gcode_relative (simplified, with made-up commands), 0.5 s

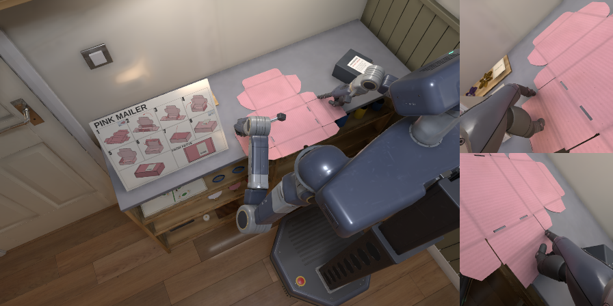R 416 -195 847, -23 -8 -97, 92 31 -24, 0, tips 28 83 88, 25 144 96, 6 40 64, -9 38 58, -21 38 55. L 451 204 860, -11 0 -99, -99 2 11, 62, tips 15 -34 124, 21 -108 123, 4 -116 123, -9 -37 58, -21 -38 54. Base. Camera -131 515 1961, 44 -17 -88, -42 -91 -4

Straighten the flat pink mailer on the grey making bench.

T1 G91 G1 X-2.9 Y2.6 Z-0.1 A0.2 B-0.4 C0.7 S0.0
T1 M100 (index) 3.6 4.1 -6.6
T2 G91 G1 X-9.5 Y2.8 Z0.7 A-0.2 B0.2 C1.0 S53.6
T2 M100 (index) -1.0 4.1 1.0
T2 M100 (middle) -0.6 3.4 0.6
